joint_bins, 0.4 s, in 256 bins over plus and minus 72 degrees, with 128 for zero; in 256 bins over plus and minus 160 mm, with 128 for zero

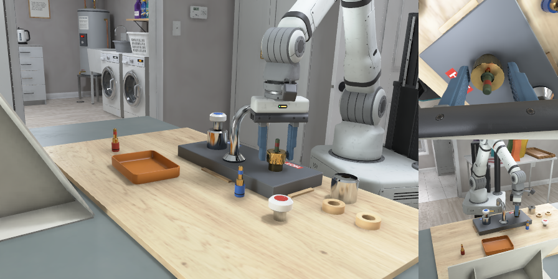R joints -37 20 107 0 54 -47, 450 299 877, -1 0 -100, 99 -11 -1, 49. Torso joints 359. Camera 765 1055 1117, -21 -94 -26, -98 21 3

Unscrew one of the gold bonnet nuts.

128 128 128 128 128 214 113 128
